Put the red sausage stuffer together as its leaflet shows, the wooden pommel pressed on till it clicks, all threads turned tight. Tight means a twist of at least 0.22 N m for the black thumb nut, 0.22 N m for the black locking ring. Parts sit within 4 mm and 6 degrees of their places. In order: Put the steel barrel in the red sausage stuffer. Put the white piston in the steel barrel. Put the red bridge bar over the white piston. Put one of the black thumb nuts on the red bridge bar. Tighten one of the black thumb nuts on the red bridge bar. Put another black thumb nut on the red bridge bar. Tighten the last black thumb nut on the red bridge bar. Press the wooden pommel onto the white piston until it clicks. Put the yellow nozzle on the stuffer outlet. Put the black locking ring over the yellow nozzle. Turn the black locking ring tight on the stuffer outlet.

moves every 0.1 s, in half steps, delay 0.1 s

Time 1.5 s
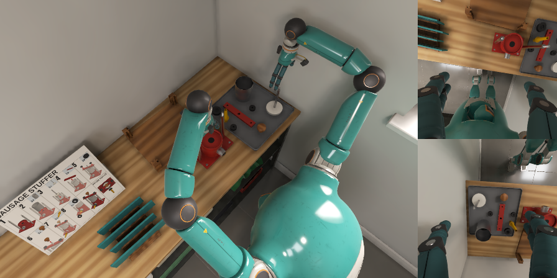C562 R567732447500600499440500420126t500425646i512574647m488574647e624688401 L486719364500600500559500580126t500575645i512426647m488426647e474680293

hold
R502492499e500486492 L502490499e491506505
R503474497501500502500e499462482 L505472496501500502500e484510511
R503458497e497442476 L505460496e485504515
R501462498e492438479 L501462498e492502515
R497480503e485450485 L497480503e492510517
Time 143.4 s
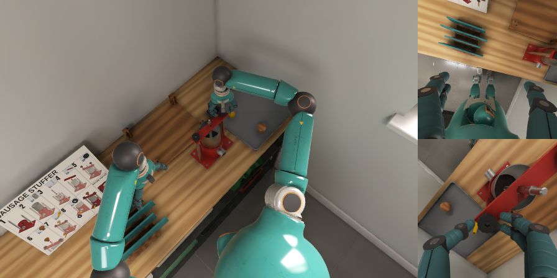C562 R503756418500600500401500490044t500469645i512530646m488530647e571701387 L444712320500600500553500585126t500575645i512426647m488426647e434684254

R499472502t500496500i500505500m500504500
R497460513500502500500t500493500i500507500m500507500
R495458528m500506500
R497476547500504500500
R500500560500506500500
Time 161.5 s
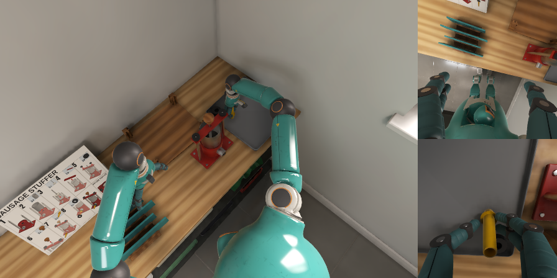C562 R516804450500600500440500420025t500479645i512521646m488520646e558719394 L444712320500600500553500585126t500575645i512426647m488426647e434684254

Ri500495500m500495500
Rt500505500i500495500m500495500
Rt500504500i500495500m500495500
Rt500499500i500499500m500498500
Rt500507497i500494498m500495498
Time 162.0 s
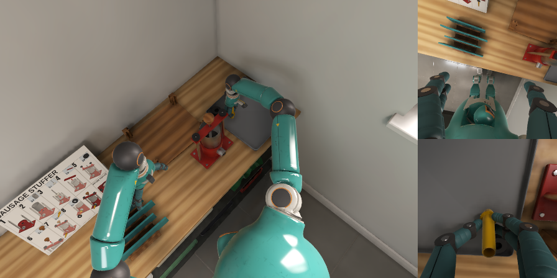C562 R515804450500600501440500420014t500484646i512515647m488515647e558719394 L444712320500600500553500585126t500575645i512426647m488426647e434684254

Rt500516493i500489495m500489495
Rt500522489i500484493m500485493
Rt500520490
R500492500m500484494
R500480500t500519491m500484493
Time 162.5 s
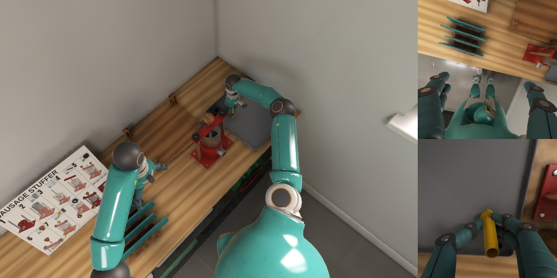C562 R516804450500600500440500420010t500486644i512514646m488513646e558719394 L444712320500600500553500585126t500575645i512426647m488426647e434684254

R500462500
R502448499
R499440498
R499444498
R500458500
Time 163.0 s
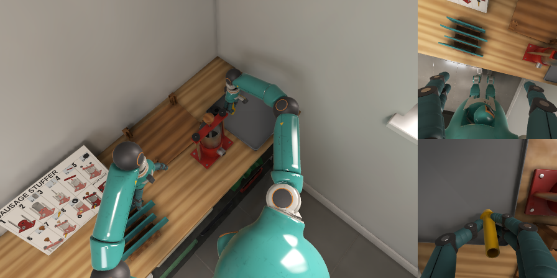C562 R516793449500600501440500420010t500486644i512514646m488513646e561715393 L444712320500600500553500585126t500575645i512426647m488426647e434684254

R500474500
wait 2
R500500500
hold
B499500499
B495505489
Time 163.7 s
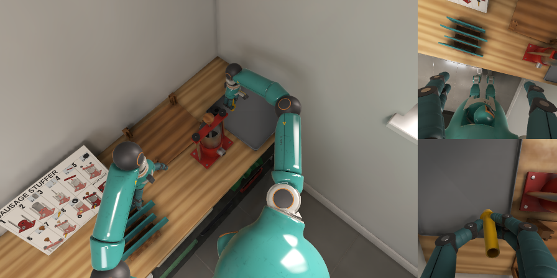C562 R516786449500600500440500420010t500486644i512514646m488513646e562713392 L444712320500600500553500585126t500575645i512426647m488426647e434684254

B489514472
B483522455
B480526447
B481525450
B485519461
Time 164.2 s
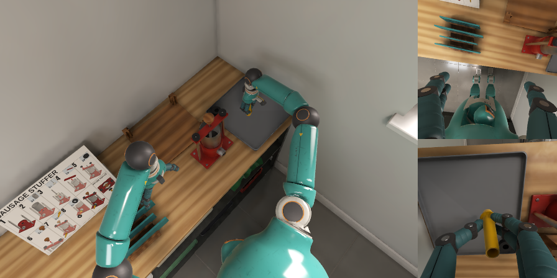C562 R540786439500600501431500427010t500486644i512514646m488513646e579713377 L454712320500600500563500578126t500575645i512426647m488426647e435684255

R497504505 B493509480
hold
hold
hold
hold
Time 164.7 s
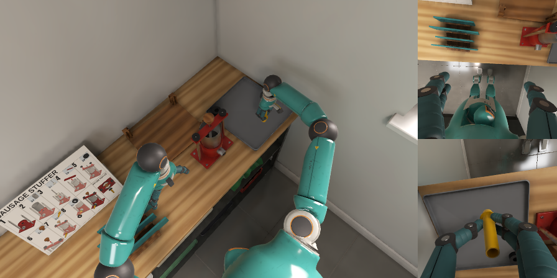C562 R554787433500600500426500433010t500486644i512514646m488513646e588713367 L459712320500600499568500573126t500575645i512426647m488426647e436684256

hold
hold
hold
R496498495495506504500
R493494483488512510500
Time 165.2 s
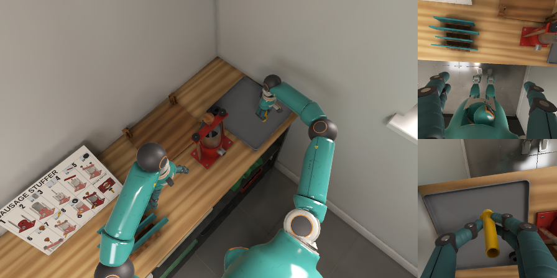C562 R554786433500600500426500433010t500486644i512514646m488513646e588713367 L459712320500600500568500573126t500575645i512426647m488426647e436684256

R487490468478524519500
R483486455468536528500
R480484445458544537500
R476486438453550540500
R474490439453552540500
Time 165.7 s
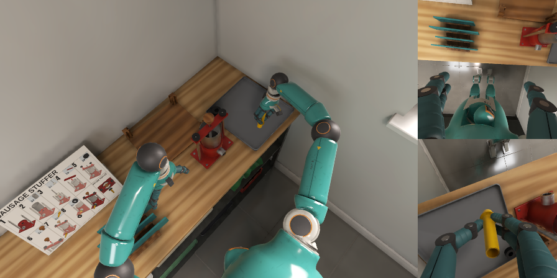C562 R549783422477595480414470458010t500486644i512514646m488513646e592714366 L459712319500600500568500573126t500575645i512426647m488426647e436684256

R474494439454554542500
R475500441454556542500
R476508444456556542500
R475516447456556542500
R475522449457558539500t500518492i500484493
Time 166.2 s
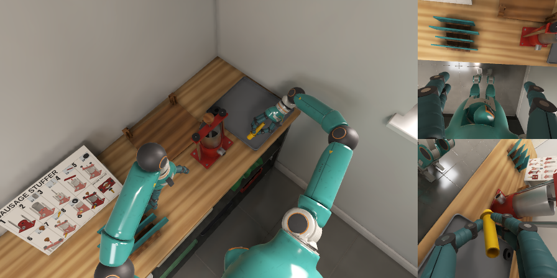C562 R541782406430564469429434522010t500486644i512514646m488513646e606714359 L459712319500600500568500573126t500575645i512426647m488426647e436684256

R474528453457558539500
R475532455459560539500
R476538459460560536500
R475538461460560536500
R473540462458560537500
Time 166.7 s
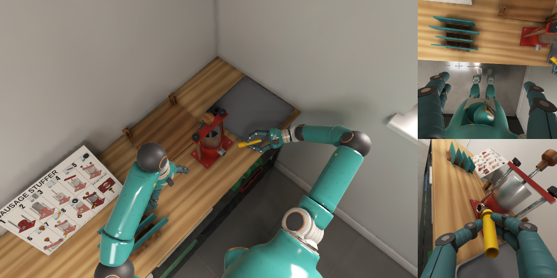C562 R533788394403526499482437576010t500486645i512513646m488513646e612714355 L459712319500600500568500573126t500575645i512426647m488426647e436684256

R473540462458562537500e467548532
R471540463460562536500
R469538465460562536500
R476540467462558534500
R478530473468550528500
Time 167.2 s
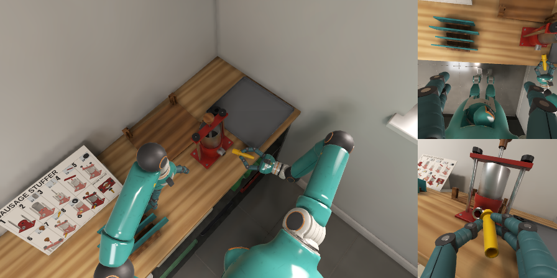C562 R526799384413503549547475585010t500486645i512513646m488513646e603728363 L459712319500600500568500573126t500575645i512426647m488426647e436684256

R484522480476536519500
R490514486487522512500
R496506495493510506500
hold
hold
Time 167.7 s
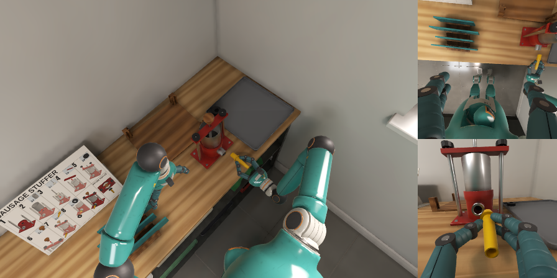C562 R523804379431502572572500569010t500486645i512513646m488513646e595743366 L459712319500600500568500573126t500575645i512426647m488426647e436684256

hold
hold
hold
R498498501
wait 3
R493500496e489506505
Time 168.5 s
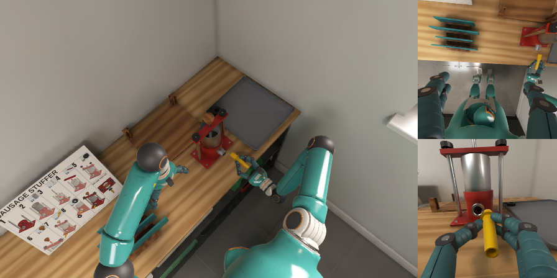C562 R522804380431501572572500569010t500486645i512513646m488513646e595742366 L459712319500600500568500573126t500575645i512426647m488426647e436684256

R481502491501498502500e481510507
R467502493
R456498500
R463504508
R473500516
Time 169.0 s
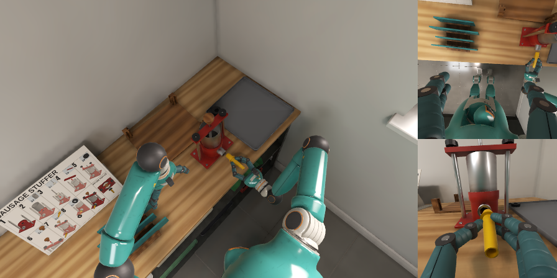C562 R516804378430501571571500570010t500486645i512513646m488513646e591745368 L459712319500600500568500573126t500575645i512426647m488426647e436684256

R483498515500498500500
R489500511
R494500508
hold
R500500500
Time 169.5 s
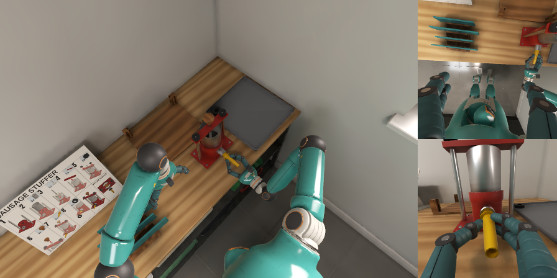C562 R511804382429501571571500571010t500486645i512513646m488513646e589745368 L459712319500600500568500573126t500575645i512426647m488426647e436684256

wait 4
R502502499
hold
hold
hold
R495500504
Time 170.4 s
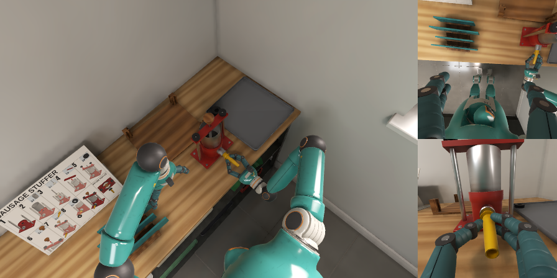C562 R511804382429501571571500571010t500486645i512513646m488513646e589745368 L459712319500600500568500573126t500575645i512426647m488426647e436684256

R490500509
R487500512
R483500515
R485500515
R489500511
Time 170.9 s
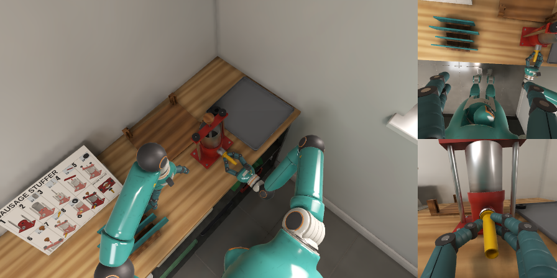C562 R508804384429500571571500571010t500486645i512513646m488513646e587745369 L459712319500600500568500573126t500575645i512426647m488426647e436684256

R490502509
hold
R492502508
hold
Rt500514494i500488495m500488495
R497502505t500505499i500496499m500496499
R500502500t500499500i500501500m500501500
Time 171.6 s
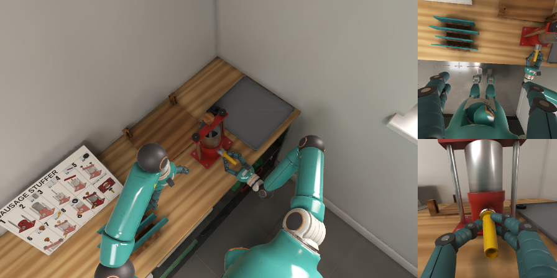C562 R508804384429501571571500571010t500486645i512513646m488513646e587745369 L459712319500600500568500573126t500575645i512426647m488426647e436684256

R500502500t500498500i500502500m500502500
Rt500497500i500503500m500503500
Rt500496500i500504500m500504500
Rt500488500i500511500m500511500
Rt500490500i500511500
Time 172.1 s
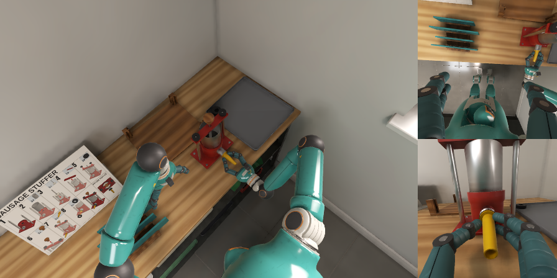C562 R508805384429501571571500571019t500481645i512518646m488517646e587745369 L459712319500600500568500573126t500575645i512426647m488426647e436684256

Ri500508500
hold
hold
L500500500
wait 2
R505492495e499492502
R511482489
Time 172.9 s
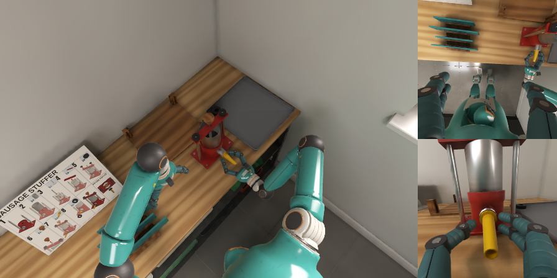C562 R508805384429501571571500571038t500472645i512527646m488526646e587745369 L459712319500600500568500573126t500575645i512426647m488426647e436684256

R522468483503496497500
R534456480509490493500t500495500i500505500m500506500
R543452482514480490500t500489500i500511500m500512500
R548454486520472484500
R549460497526460476500
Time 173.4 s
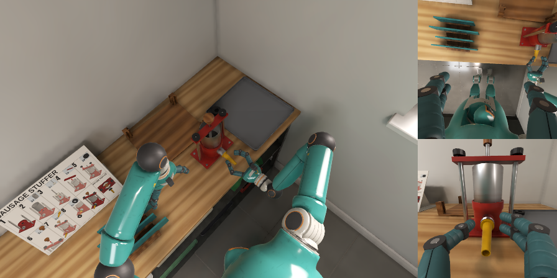C562 R515795380424500565565493576046t500468645i512531646m488531646e596735367 L459712319500600500568500573126t500575645i512426647m488426647e436684256

R547466505533450470500
R547472514538444466500
R547478518542440463500
R547480520542438463500
R545480520540438464500
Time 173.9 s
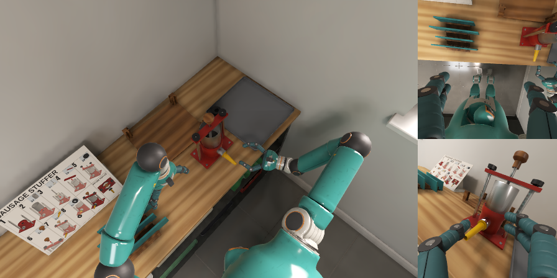C562 R528786381404510525518454587059t500461645i512538646m488538646e614713353 L459712319500600500568500573126t500575645i512426647m488426647e436684256

R541478520542438463500
R539478520542438465500
R537482521541436470500
R533486522540436474500
R528490525542434478500
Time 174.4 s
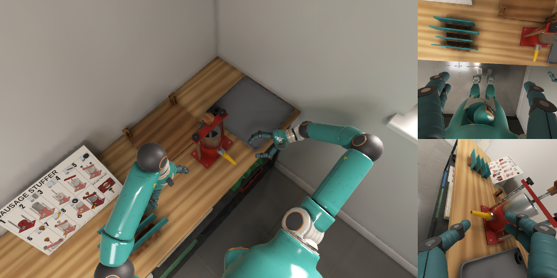C562 R539781386411540479455429554060t500461645i512538646m488538646e617707349 L459712319500600500568500573126t500575645i512426647m488426647e436684256

R524492526541434484500
R518496528542432492500
R513498530541430497500
R507500531538430502500
R503504534537428506500
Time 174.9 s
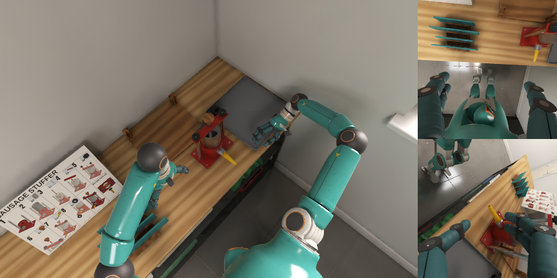C562 R546779393440564452433427486060t500461645i512538646m488538646e608713357 L459712319500600500568500573126t500575645i512426647m488426647e436684256

R500506535534426511500
R498508536532426512500e434526537
R497508534532424512500e435516529
R497506534535424513500e444510524
R497508534533424514500
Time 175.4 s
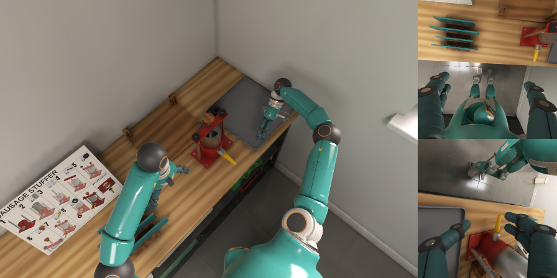C562 R547781402471577444473437427060t500461645i512538646m488538646e592721367 L459712319500600500568500573126t500575645i512426647m488426647e436684256

R499508534532424512500
R499508534532424512500
R497508534535424513500
R499508534535424513500
R502506535533424514500
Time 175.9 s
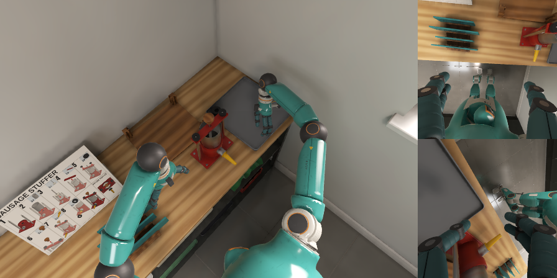C562 R547784412497591459540464416060t500461645i512538646m488538646e583722370 L459712319500600500568500573126t500575645i512426647m488426647e436684256

R501506533533424514500
R500506531533426514500
R502506531530432512500
R501506527526440509500
R501506518519456507500
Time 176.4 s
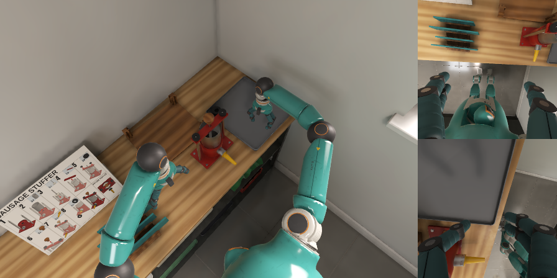C562 R548785422503599490590493457060t500461645i512538646m488538646e590719368 L459712319500600500568500573126t500575645i512426647m488426647e436684256

R501502510512474505500
R500500506507488502500
R501500502
hold
hold
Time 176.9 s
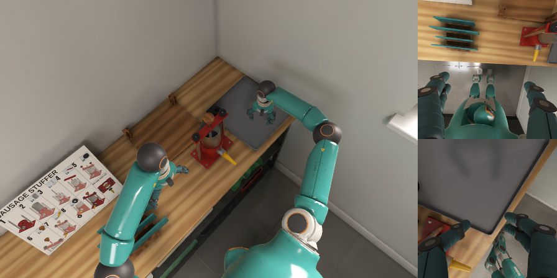C562 R548786425500600501598500479060t500461645i512538646m488538646e593718366 L459712319500600500568500573126t500575645i512426647m488426647e436684256

hold
B501497504
B502492511
B504485519
B506479526
B508475532
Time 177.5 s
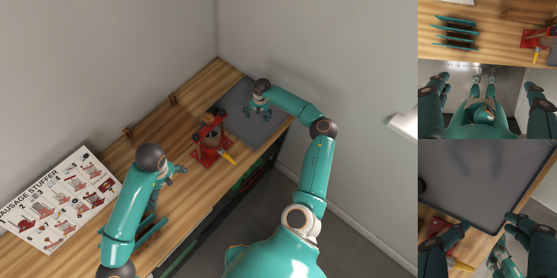C562 R542786429500600501598500482060t500461645i512538646m488538646e591718371 L458712320500600500565500576126t500575645i512426647m488426647e437684256

B509471537
B510468541
B511466543
B511466544
B510467543
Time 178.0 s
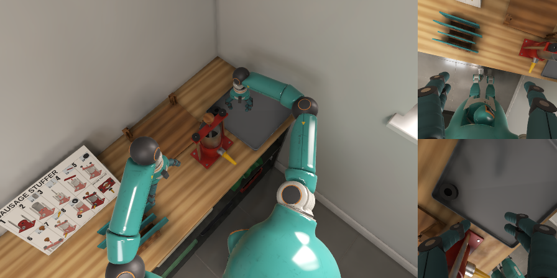C562 R521786445500600500600500497060t500461645i512538646m488538646e578718394 L454712324500600500553500585126t500575645i512426647m488426647e442684257

B510469541
B509472536
B507476531
B506481525
B504487518
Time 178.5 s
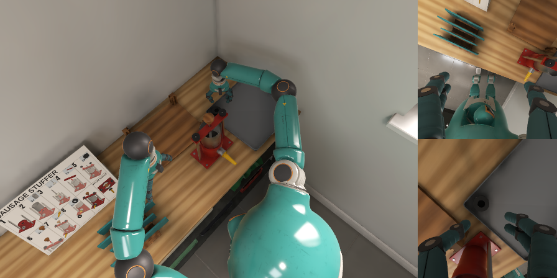C562 R498787456500600500599500511060t500461645i512538646m488538646e562718414 L449712327500600500541500591126t500575645i512426647m488426647e448684259

B502493510
hold
hold
hold
hold
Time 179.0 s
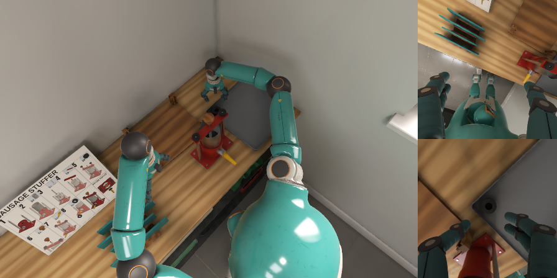C562 R494786457500600501599500514060t500461645i512538646m488538646e557718418 L448712327500600500538500592126t500575645i512426647m488426647e449684260

hold
R501512502
R502526501
R502544501
R503552503
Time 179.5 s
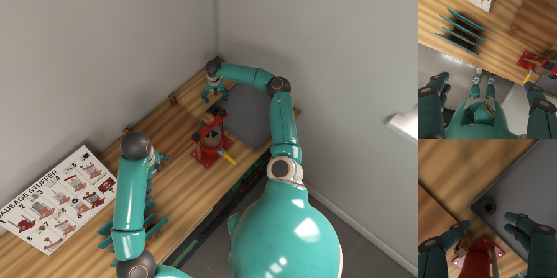C562 R495790457500600501599500514060t500461645i512538646m488538646e557719418 L448712327500600500538500592126t500575645i512426647m488426647e449684260

R503546503
R501532502
R501518502498500501500
hold
hold
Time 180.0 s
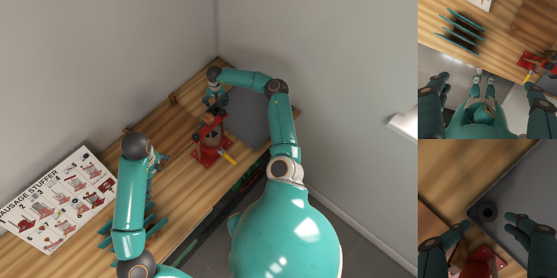C562 R495799458500600499599500514060t500461645i512538646m488538646e556722419 L448712327500600500538500592126t500575645i512426647m488426647e449684260

hold
R500506500
R500516500
R498532501502498499500
R498544501
R498546501
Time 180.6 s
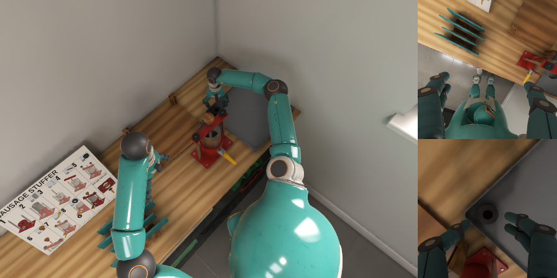C562 R495803458500600500599500514060t500461645i512538646m488538646e555724419 L448712327500600500538500592126t500575645i512426647m488426647e449684260

R501540502
R500528500
R500518500
R500508500
hold
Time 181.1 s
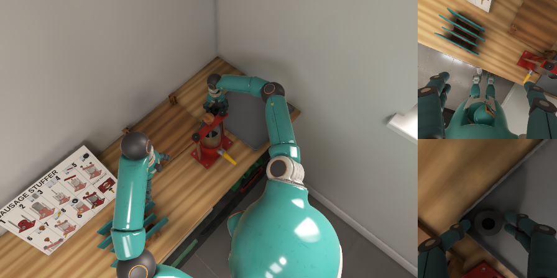C562 R495812458500600500599500515060t500461645i512538646m488538646e553728419 L448712327500600500538500592126t500575645i512426647m488426647e449684260

hold
Rt500504500i500496500m500496500
Rt500505500i500495500m500495500
hold
Rt500505500i500496500m500495500
Rt500504500i500495500m500496500
Rt500504500m500496500
Rt500504500i500496500m500496500
